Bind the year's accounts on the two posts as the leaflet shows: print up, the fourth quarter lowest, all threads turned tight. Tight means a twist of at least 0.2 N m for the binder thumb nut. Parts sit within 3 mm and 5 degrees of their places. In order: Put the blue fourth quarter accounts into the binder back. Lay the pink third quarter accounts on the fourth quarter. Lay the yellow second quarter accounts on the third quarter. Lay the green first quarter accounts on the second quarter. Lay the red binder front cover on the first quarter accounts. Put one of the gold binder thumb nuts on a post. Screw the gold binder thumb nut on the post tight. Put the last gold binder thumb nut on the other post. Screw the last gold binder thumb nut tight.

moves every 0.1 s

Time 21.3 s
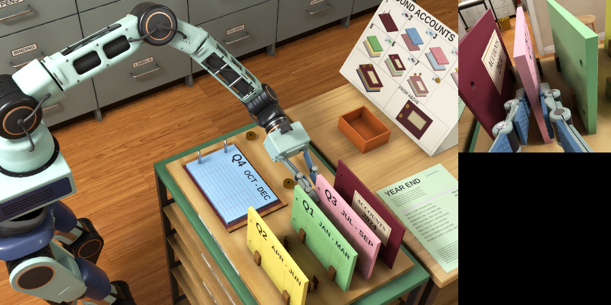C547 R551793489547534419414500449011e454708544

hold
hold
hold
hold
R499492501504500502500
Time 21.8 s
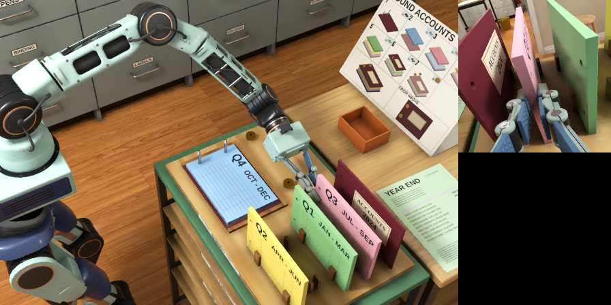C547 R551793489547534419414500449010e454708544

R499482503509500505500
R497469505515500509500
R495463507519500511500
R494460510521501512500
R493460513521501513500
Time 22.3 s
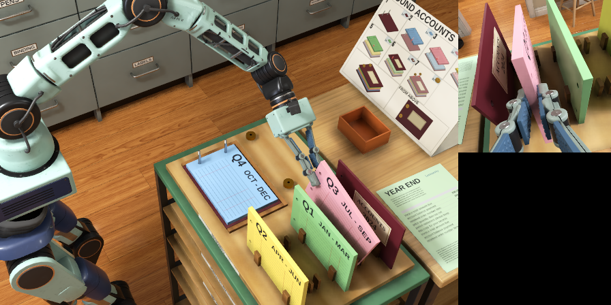C547 R549777492539563433414500449010e451682529

R492462515522500513500
R491465515523500513500
R491469517522500513500e499485457
R490471520520500513500e502493460
R485471527512499509500e498493473
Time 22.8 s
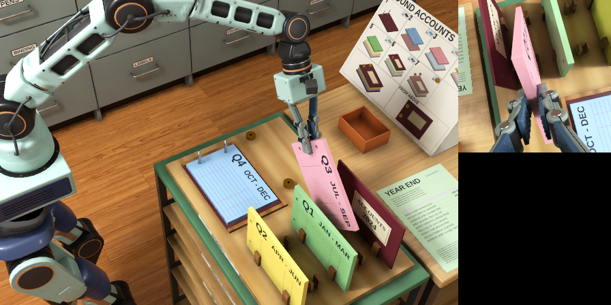C547 R544759501520592466414500449010e449669505

R479469535504498505500e491489491
R475469540499496503500
R473473540497495503500
R468482537492492506500
R464493533488488509500
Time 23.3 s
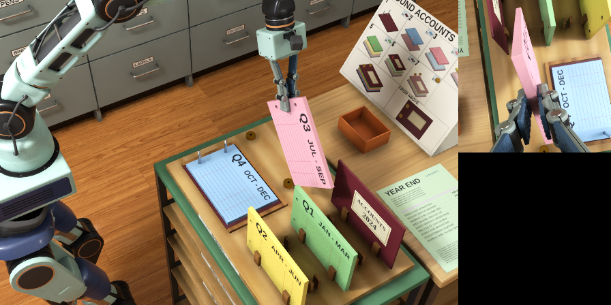C547 R530745521514593466419491442010e443663508

R464505526485486510500
R465513518484484511500
R467517514483484512500
R468518514483484512500
R470520513482485512500
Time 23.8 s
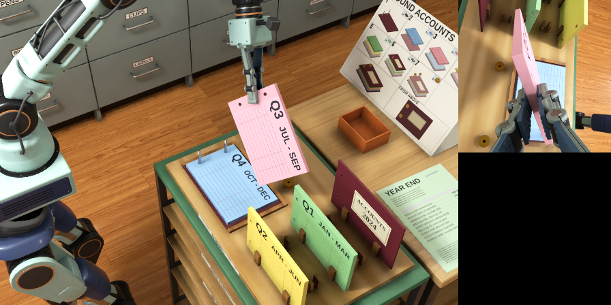C547 R512752532509581443444457430010e441665520

R471521511481486512500
R474525508480488511500
R476528507479490511500e504529537
R480530505477491510500
R483531503477492509500
